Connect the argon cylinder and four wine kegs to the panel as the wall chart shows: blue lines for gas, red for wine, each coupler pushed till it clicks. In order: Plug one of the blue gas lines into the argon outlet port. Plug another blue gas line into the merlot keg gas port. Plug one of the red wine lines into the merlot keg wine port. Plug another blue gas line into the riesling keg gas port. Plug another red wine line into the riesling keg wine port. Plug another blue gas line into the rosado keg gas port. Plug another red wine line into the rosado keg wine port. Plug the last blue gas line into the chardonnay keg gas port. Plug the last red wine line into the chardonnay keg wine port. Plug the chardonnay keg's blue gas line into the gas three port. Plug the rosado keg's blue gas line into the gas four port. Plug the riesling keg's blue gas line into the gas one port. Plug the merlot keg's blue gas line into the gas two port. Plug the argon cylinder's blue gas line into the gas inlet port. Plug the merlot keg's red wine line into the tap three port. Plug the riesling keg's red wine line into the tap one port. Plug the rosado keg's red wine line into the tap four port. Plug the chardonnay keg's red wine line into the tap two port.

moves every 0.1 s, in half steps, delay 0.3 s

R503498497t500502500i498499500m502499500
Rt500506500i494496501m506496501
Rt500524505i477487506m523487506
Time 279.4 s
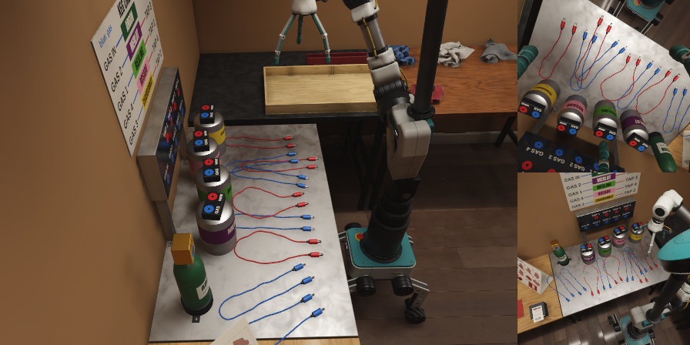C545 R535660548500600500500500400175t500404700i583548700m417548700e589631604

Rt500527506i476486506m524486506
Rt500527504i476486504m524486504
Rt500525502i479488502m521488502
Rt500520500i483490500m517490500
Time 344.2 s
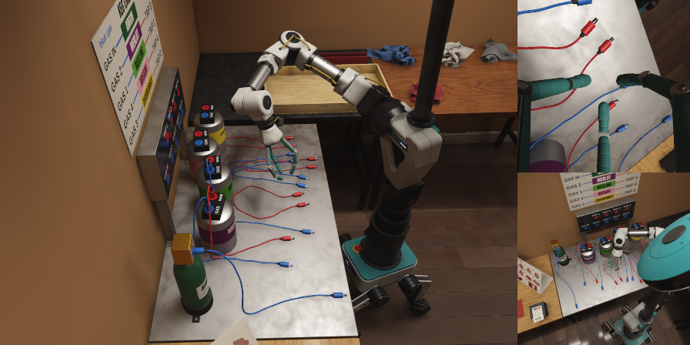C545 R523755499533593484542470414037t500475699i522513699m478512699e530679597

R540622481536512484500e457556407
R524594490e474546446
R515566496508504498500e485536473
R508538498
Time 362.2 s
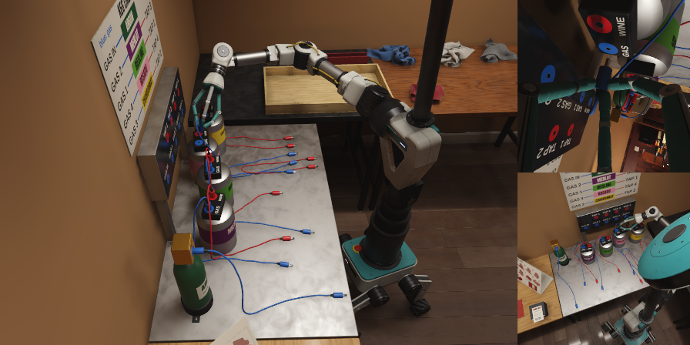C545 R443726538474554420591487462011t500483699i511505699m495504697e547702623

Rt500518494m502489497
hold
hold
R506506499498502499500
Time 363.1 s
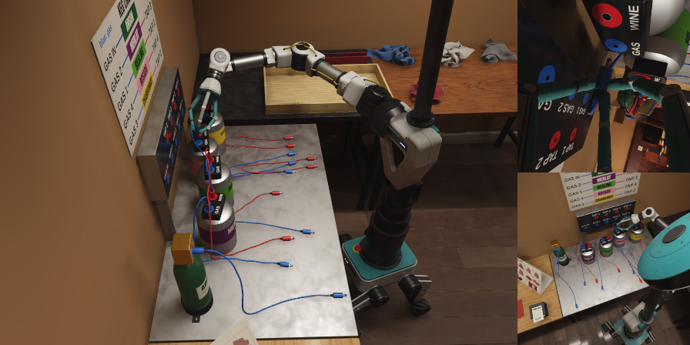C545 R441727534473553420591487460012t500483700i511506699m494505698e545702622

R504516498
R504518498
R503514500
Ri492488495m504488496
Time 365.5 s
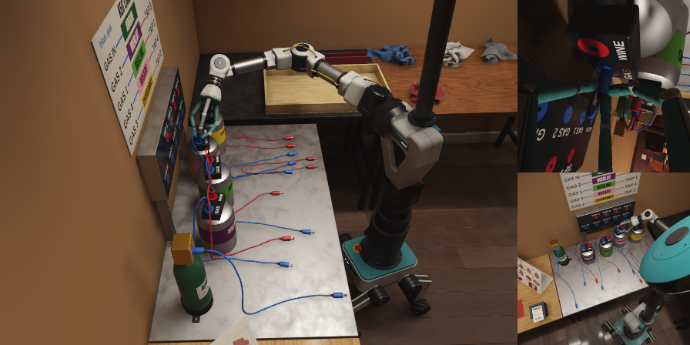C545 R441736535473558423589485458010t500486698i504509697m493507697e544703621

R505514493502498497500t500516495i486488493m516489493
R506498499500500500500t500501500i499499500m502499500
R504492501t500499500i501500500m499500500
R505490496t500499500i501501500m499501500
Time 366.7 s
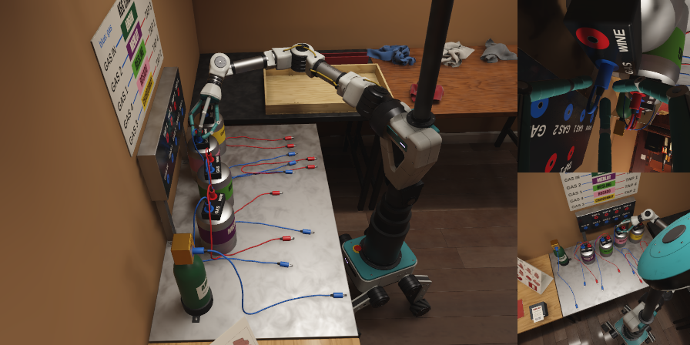C545 R441735535473558423589485458030t500475698i515513698m484511698e545703622

R517480524
R543468547501500498500
R570460564503500495500
R601462572508502481500
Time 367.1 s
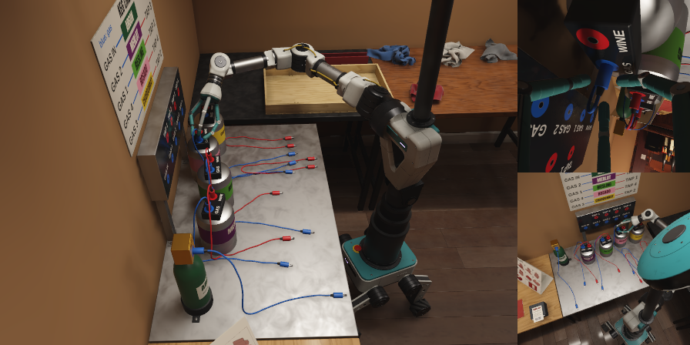C545 R441734536473558423589485458037t500474699i521513699m479513700e546703623

R625472570514504466500
R640486558521508452500
R645498547527512443500
R648510540532514440500
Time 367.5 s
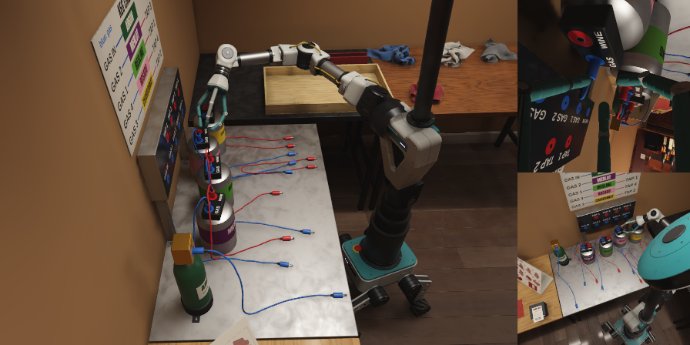C545 R453729546475561424588481457038t500474699i522513699m479513700e556704630

R649518531535516439500
R648528525538516439500
R647536520541518441500
R646546514543520442500
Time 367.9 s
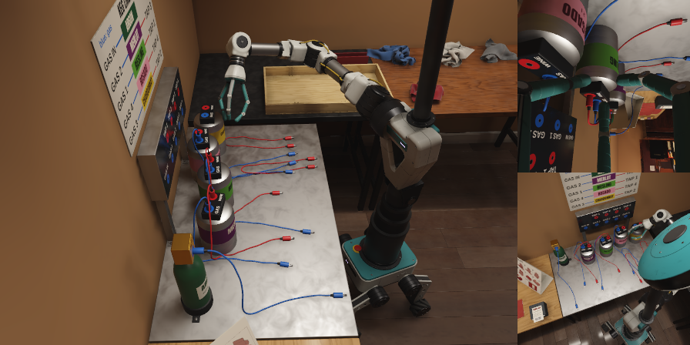C545 R473730554489573433579465449038t500474699i522513699m479513700e561705633

R646552511545520446500
R644560507547522450500
R640566505550522452500
R634574503551522455500
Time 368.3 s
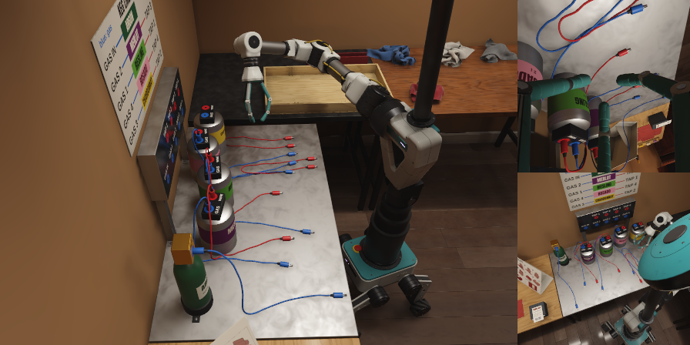C545 R498736559508586450559455433038t500474699i522513699m479513700e565706635

R631584501552522456500
R623594498555524460500
R617604496557524464500
R604616494556522468500
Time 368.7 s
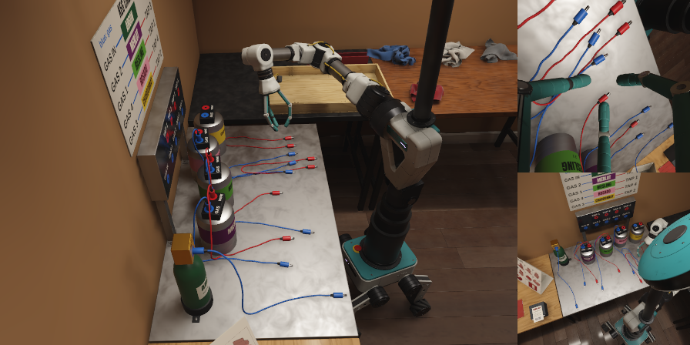C545 R524749561530592474536464414038t500474699i522513699m479513700e567709636

R591624495552518475500
R571622496540514481500e469500486
R551612497525508488500e478498490
R531588497e488498496
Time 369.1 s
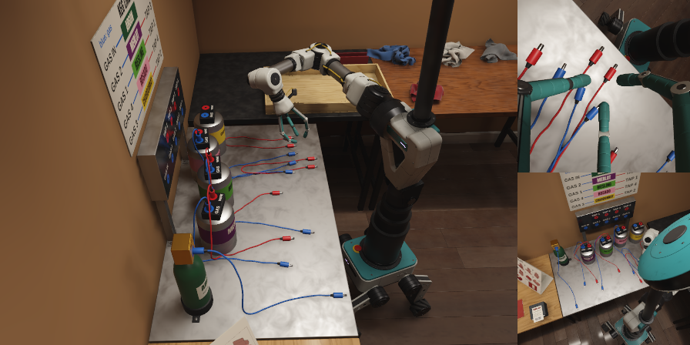C545 R543766562546589497519487403038t500474699i522513699m479513700e563709634

R517562500e496500499
R507536500
hold
hold
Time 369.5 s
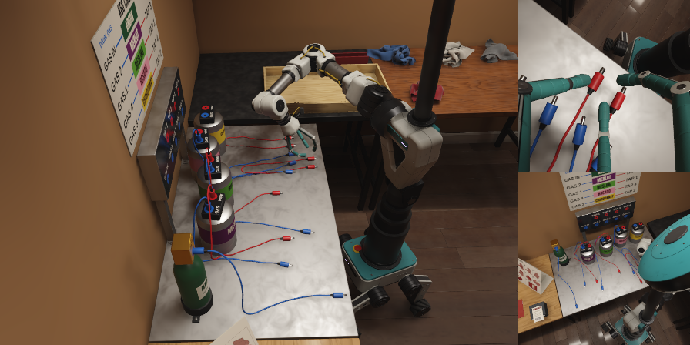C545 R551782563553585507514500401038t500474699i522513699m479513700e560709632

hold
hold
hold
R504506498500506500500t500501500i499499500m502499500
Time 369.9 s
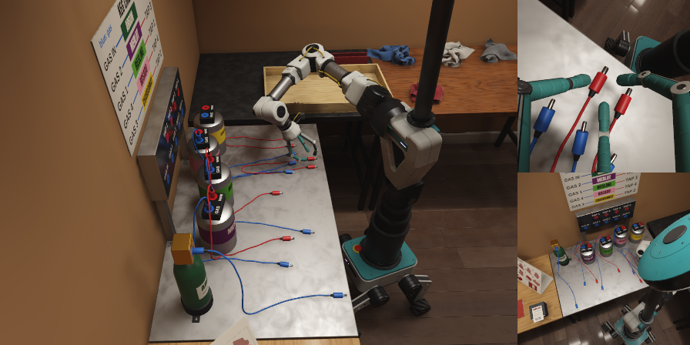C545 R552787563553585507514500401038t500474699i522513699m479513700e559709632

R504516498500510500500t500507498i492495498m509494497
R503526500500510500500t500502500i499499500m501499500
R501532498500510500500t500504499i495497499m505497499
R501532498t500498501i503502501m496502501
R501526498
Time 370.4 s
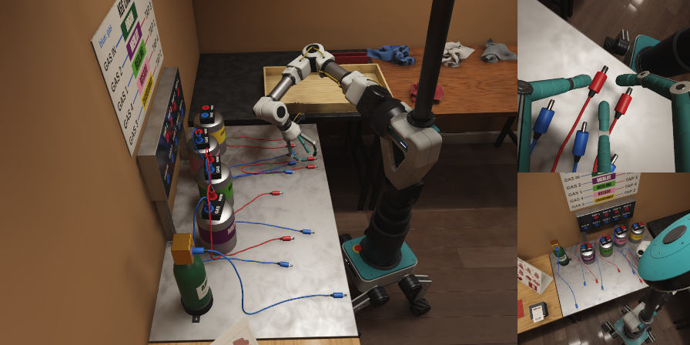C545 R552788563553585505510500401027t500479698i517510698m484509698e560710633

R501516498
R503508500
Rm495502502
Rm494502503
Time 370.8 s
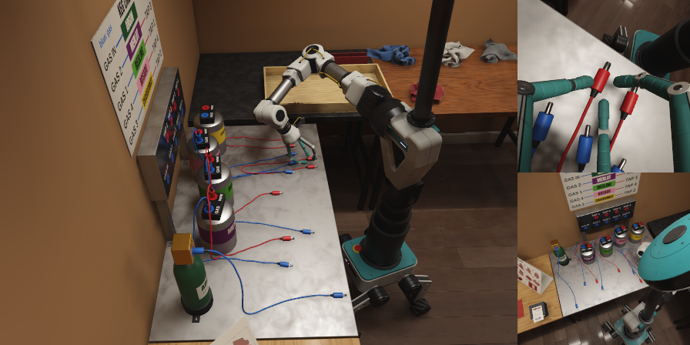C545 R552793562553585504507500400030t500478699i519511699m482510698e560710632

Rm492503503
Rm491503504
Rt500502500i499499500m495501503
R506504499t500508500i494496500m502497502
R506506499t500511500i491494500m500498502
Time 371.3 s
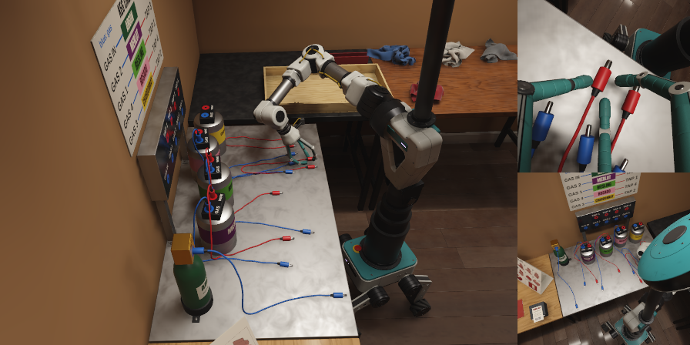C545 R552794562553585503507500400029t500477699i520512699m486510697e560710632

R504508498t500505500i496498500m500498502
R503508500t500501500
Rt500508497i491494496m505495498
R504508501t500516494i482489492m511491495
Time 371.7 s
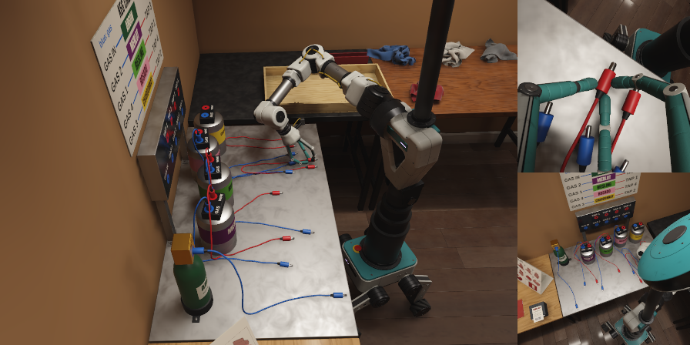C545 R552794562553585503507500400017t500484700i515509700m490508698e560710632

Rt500521492i477485490m516488493
Ri482484491m514487493
Rt500518493i486483492
Rm513486493
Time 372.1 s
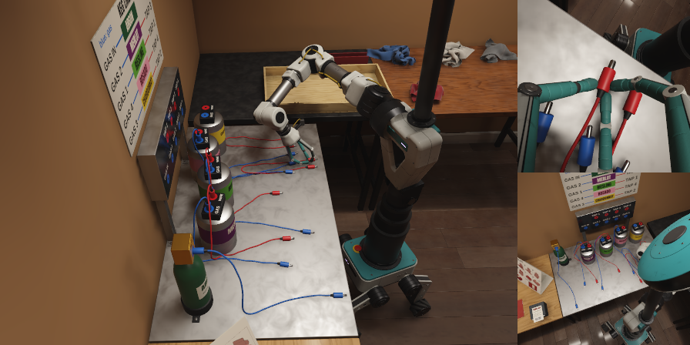C545 R552795562553585504507500400011t500486699i509509697m494507697e560710632

Ri487482493
hold
hold
R498488499i487481493m511486494
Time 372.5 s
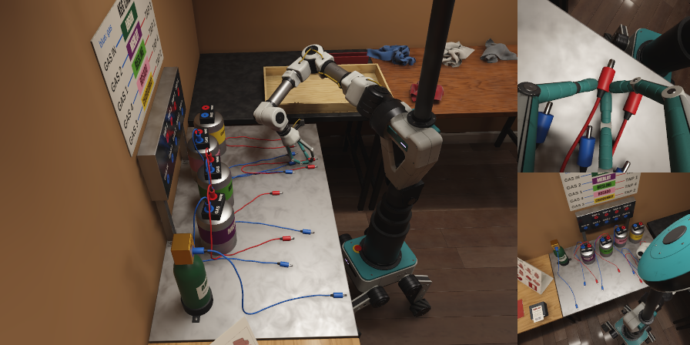C545 R552795562553585504507500400011t500485698i509509697m495507696e559710632

R488468499
R468432500499496502500
R446398501500488503500t500514496i494487496m501491498
R427372503498472510500
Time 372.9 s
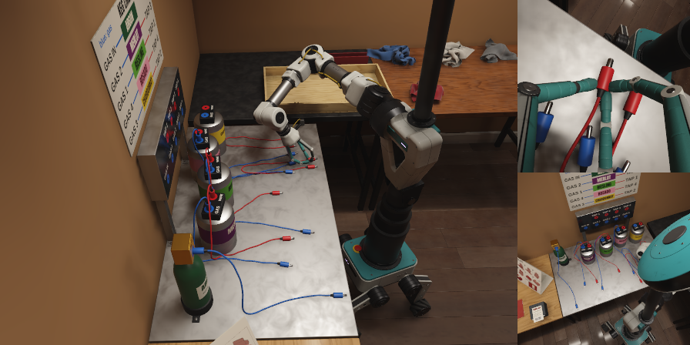C545 R551795562553585504507500400010t500484698i510507698m496506696e559710632

R415360507495454521500t500516495i493486495m502490497
R410360510489440536500t500521493i491485494m505488496
R408366516481434548500t500522492i489483493m507487495
R405374521474432555500t500521493i480488491m515489493
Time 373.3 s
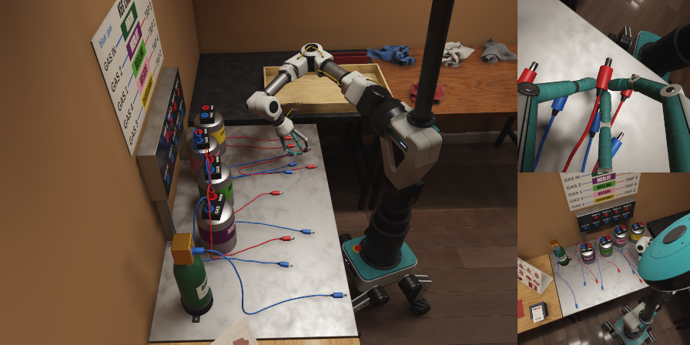C545 R542779563550586507516499401011t500483699i510506698m495505697e557708631

R400382528467430555500t500515496i487493495m508493497
R392390532461430553500
R384398534454430548500m507492496
R377406534449430545500
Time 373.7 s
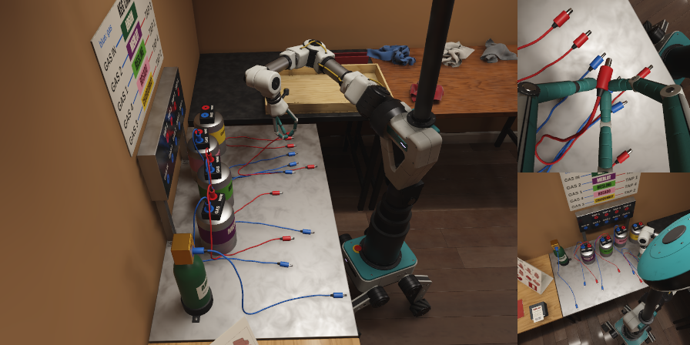C545 R525759566523597510550497413010t500484699i510507698m496506696e557703631

R371412535444432542500t500515495i487490494m509490495
R365420533440444537500t500517494i485488493m512489494
R360426529438458533500t500519493i483487491m514488492
R356436522438476530500t500520493i482486491m515487492
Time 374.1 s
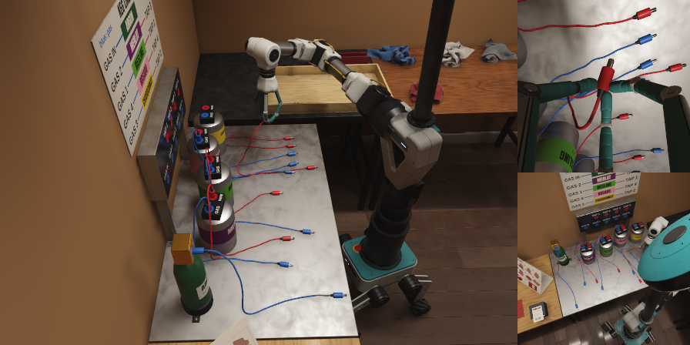C545 R501742570495598483582494444011t500485699i509508698m495507697e566706636

R351442511436492529500
R350452498436502526500
R349464483435506523500e457492478
R352478458441508522500e444490468
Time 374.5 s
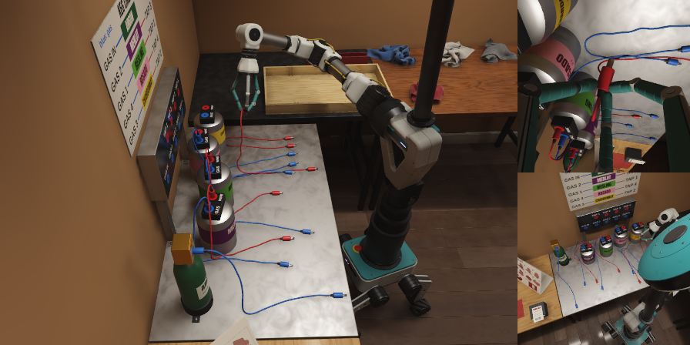C545 R481732572488587453592492461010t500485699i508508698m496507697e566706635

R358490435447508519500e434490462
R381502415464506514500
R409510407
R443510417
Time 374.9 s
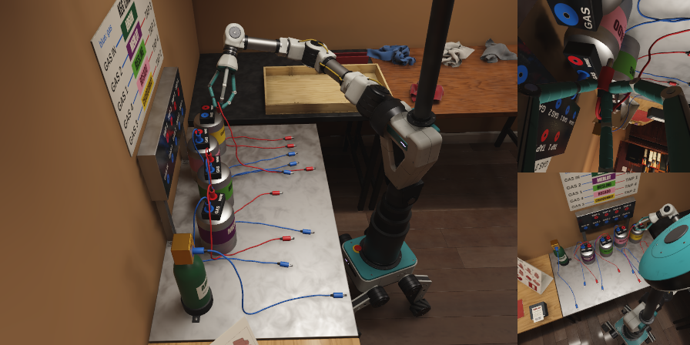C545 R453724566477561425592490463010t500485699i508508698m496507697e556704630

R469508437496502502500t500516494i486487493m510489494
R487504462t500514495i490489495m506491496
hold
R501498491499502502500
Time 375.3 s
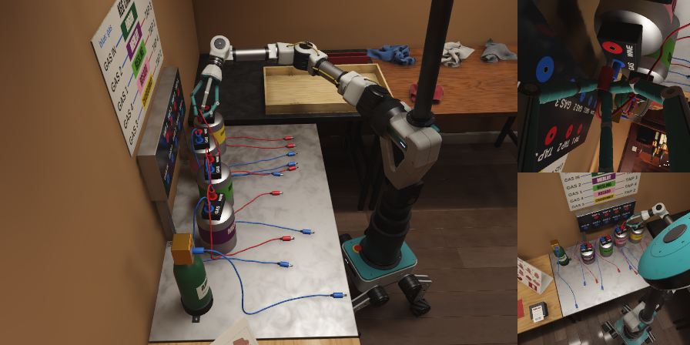C545 R440725554474554420592490463010t500485699i508508698m496507697e549703625

Rm507490496
hold
hold
hold
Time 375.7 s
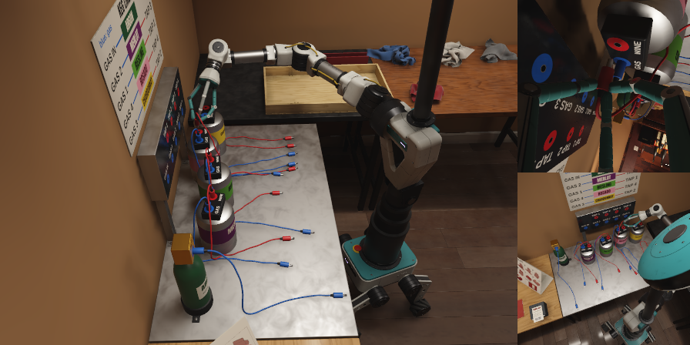C545 R439726550473553420592490462011t500485699i509508698m495507697e547703623

hold
R504506501500502497500
R504516501499502494500
R504524501499504494500
R503526500499504494500
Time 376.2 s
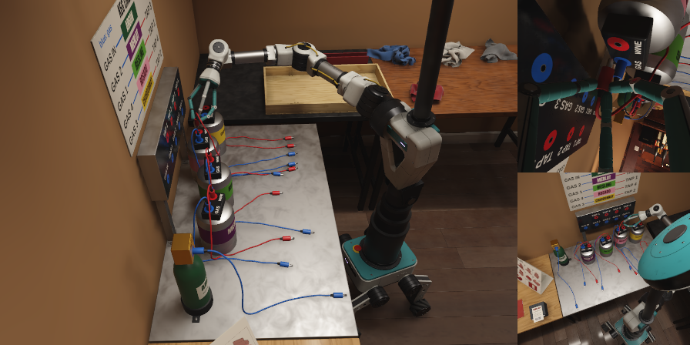C545 R439726550472553420592490462011t500485699i509508698m495507697e547703623

R503522500
R503516500
R503516500501500498500
R504516498
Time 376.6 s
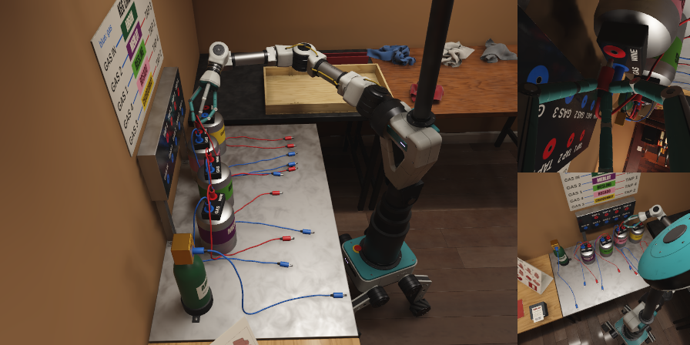C545 R439730551472553420591487460011t500485699i508508698m495507697e547704624

R504512498
Rt500515495i489488495m509490496
Rt500517494i487487493m512488494
Rt500519493i485486492m514487492
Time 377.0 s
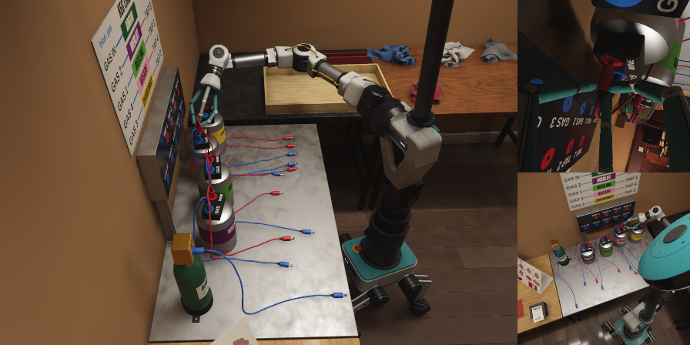C545 R439733551473554420591486460011t500485699i508509698m495507697e548705624

Rt500520493i484485492m515486492
hold
R501506498t500523492i481482490m519484490
R501510498504500498500t500528489i475479486m525481486
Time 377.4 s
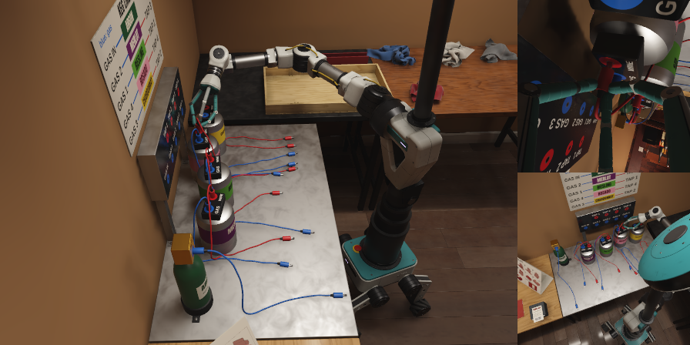C545 R439733551473553420591486460010t500485699i508509697m495507697e548705624

R501516498508500496500t500528488i474478485m526480485
R501522498511500495500
R501530498512500494500i476477485
R503534500510500492500
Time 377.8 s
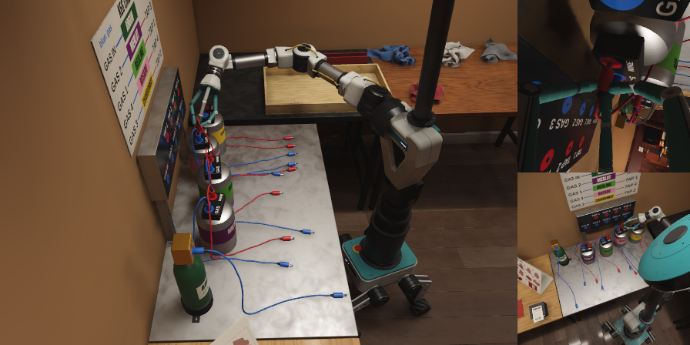C545 R439733551473554420591486460009t500486699i507509697m495507697e547704624

R502540501
R502540501i474479485m526481485
R502540501
hold
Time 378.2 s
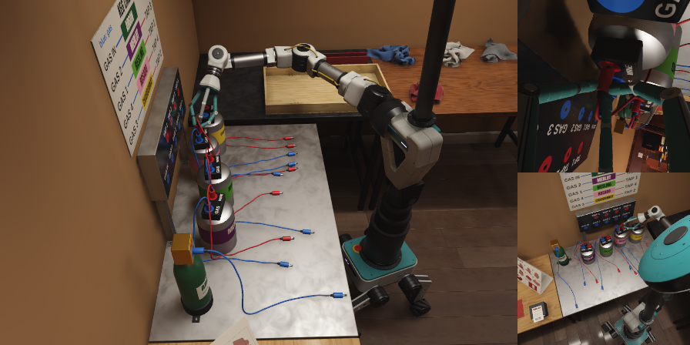C545 R439735550474557423590486459009t500486698i505509697m495507697e546704622

hold
R503512500504500498500t500520493i481483490m521485490
R504496498500500500500t500507498i494494497m508494497
R504492498t500499500i501500500m500500501
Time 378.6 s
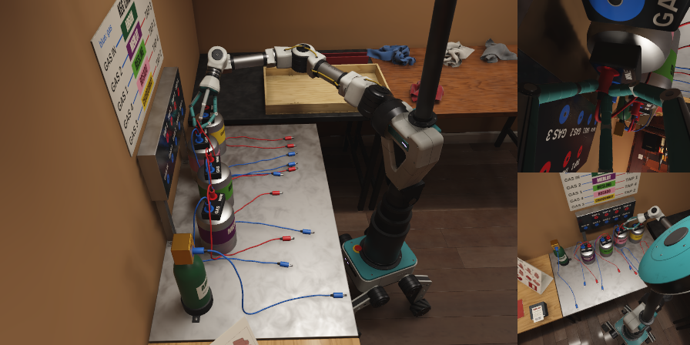C545 R438736551474558423590486459010t500487698i504510697m494508696e545704622

R504488501t500499500i501500500m499500500
R510482510t500498500i501500500m498500500
R518474523t500498500i501500500m498500500
R543462547502500497500t500494500i507502500m493502500
